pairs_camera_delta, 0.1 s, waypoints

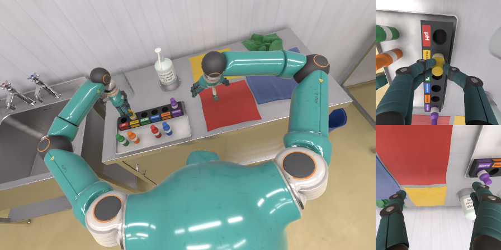R 93 -155 764, 8 10 99, -97 25 5, 126, tips 0 -75 146, 12 74 147, -12 74 147. L -293 -69 896, 18 49 85, -19 -83 52, 13, tips 0 16 146, 12 -12 146, -12 -15 147. Base. Camera 1665, -18 -50 -85

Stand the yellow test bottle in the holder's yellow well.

R: position x=+0 y=+0 z=+0 rotation rx=+0.8 ry=-0.1 rz=-0.2 | L: position x=+0 y=+0 z=+0 rotation rx=+0.1 ry=+0.0 rz=+0.0 grip=+3 thumb thumb_x=+0 thumb_y=+2 thumb_z=+0 index index_x=+0 index_y=-3 index_z=+0 middle middle_x=+0 middle_y=-3 middle_z=+0 | base forward=-1 left=+0 turn_left=+0.0
